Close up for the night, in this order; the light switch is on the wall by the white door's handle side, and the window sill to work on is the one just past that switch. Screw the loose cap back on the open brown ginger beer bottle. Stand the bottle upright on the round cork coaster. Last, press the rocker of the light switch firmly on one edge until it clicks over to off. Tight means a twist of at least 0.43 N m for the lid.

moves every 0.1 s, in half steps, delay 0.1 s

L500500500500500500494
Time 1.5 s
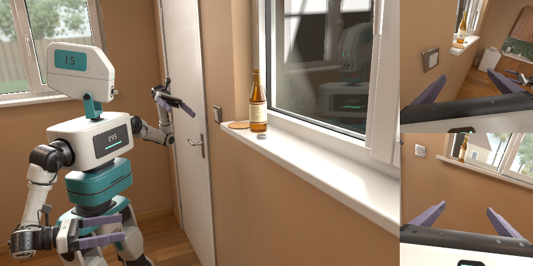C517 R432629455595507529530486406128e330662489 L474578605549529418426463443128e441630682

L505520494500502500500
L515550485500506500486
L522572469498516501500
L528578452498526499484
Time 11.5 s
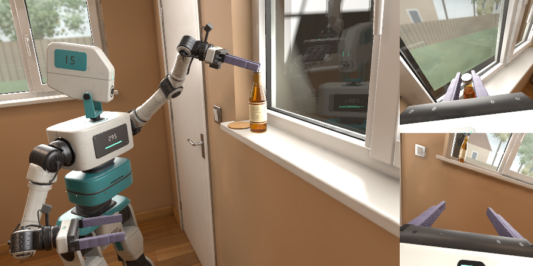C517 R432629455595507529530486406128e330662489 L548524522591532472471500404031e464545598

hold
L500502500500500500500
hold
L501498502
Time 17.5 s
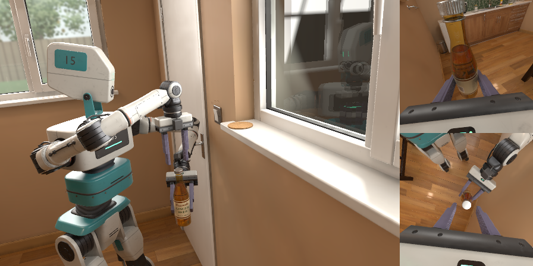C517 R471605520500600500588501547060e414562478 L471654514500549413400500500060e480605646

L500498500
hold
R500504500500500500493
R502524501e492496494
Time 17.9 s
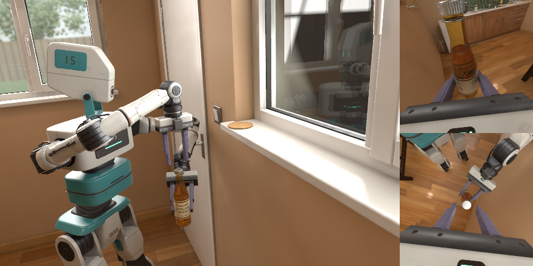C517 R471605520500600500588500547060e414562477 L471654514500549413400500500060e480605646

R504546499500500500490e493500490
R504544499
R502534499
R500520500
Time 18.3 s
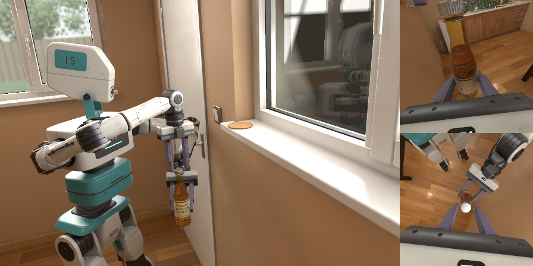C517 R472614519500600500588500547050e413563476 L471654514500549413400500500060e480605646

hold
hold
R500498500500500500468
hold
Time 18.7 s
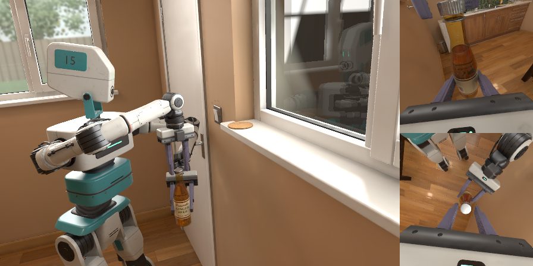C517 R472615519500600500588500547050e413564475 L471654514500549413400500500060e480605646

hold
hold
hold
hold
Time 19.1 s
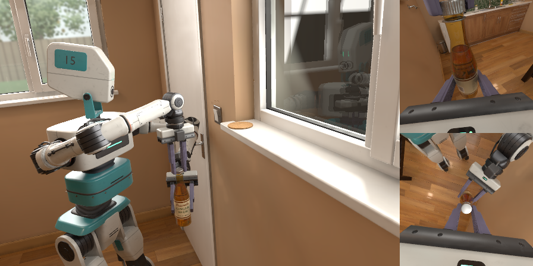C517 R471615519499600500588501547031e413564475 L471654514500549413400499500060e480605646

R501500502501508498500
R501500502501546498500
R501498502499586498500
R501498502499604498500
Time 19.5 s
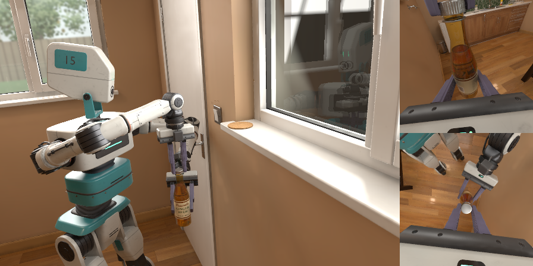C517 R471615519499600500599501514031e413563476 L471654514500548413400499500060e480605646

R501500502499608498500
R500500500501608498500
R502500499501608498500e490480501
R500498500500608500500
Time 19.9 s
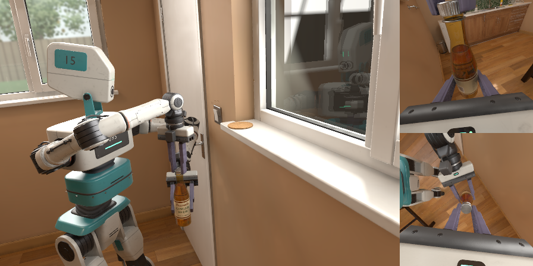C517 R471615519500600500577500436031e411559476 L471654514500549413400499500060e480605646

R501498502500608500500
R501500502499608498500
R500498500499608498500
R500498500500608500500e491476511
